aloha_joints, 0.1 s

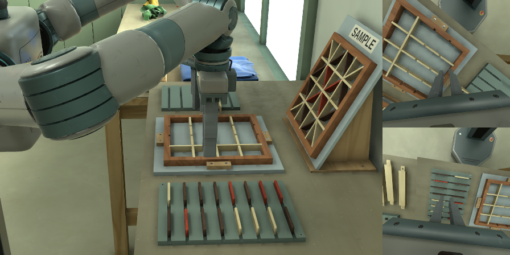R joints 118 53 -101 112 -70 94 -121, 529 -290 156, 0 0 -100, 0 100 0, 18. L joints 112 35 -109 114 -75 77 -62, 539 151 58, 0 0 -100, -70 72 0, 18. Torso joints 600. Camera 455 -1127 602, 4 90 -43, 100 -4 0
[1.959, 0.615, -1.904, 1.988, -1.317, 1.352, -1.079, 0.14, 2.061, 0.917, -1.767, 1.959, -1.224, 1.642, -2.116, 0.14, 0.600]

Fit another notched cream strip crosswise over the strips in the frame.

[1.981, 0.685, -1.947, 1.954, -1.321, 1.362, -0.996, 0.14, 2.062, 0.916, -1.767, 1.959, -1.223, 1.643, -2.116, 0.14, 0.599]
